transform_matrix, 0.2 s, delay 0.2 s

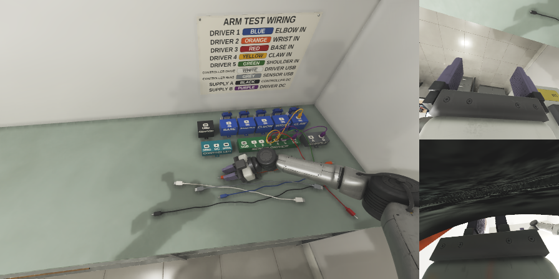R 521 -135 850, 3 88 -47, -100 3 0, 22. L 311 366 1218, 0 0 -100, 0 -100 0, 94. Base. Head -10 52. Camera 234 -13 1471, 61 -11 -79, -17 -98 0
right matrix: -0.014 -1.000 0.028 0.521 -0.467 0.032 0.884 -0.135 -0.884 -0.001 -0.467 0.850; gripper: 0.022
left matrix: 1.000 0.001 -0.001 0.311 0.001 -1.000 0.000 0.366 -0.001 0.000 -1.000 1.218; gripper: 0.094
base: 0.000 0.000 0.000
head: -0.174 0.906

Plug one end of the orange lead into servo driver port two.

right matrix: -0.014 -0.999 0.029 0.522 -0.467 0.032 0.883 -0.135 -0.884 -0.002 -0.468 0.846
left matrix: 1.000 0.001 -0.001 0.310 0.001 -1.000 0.000 0.365 -0.001 0.000 -1.000 1.218
head: -0.173 0.906
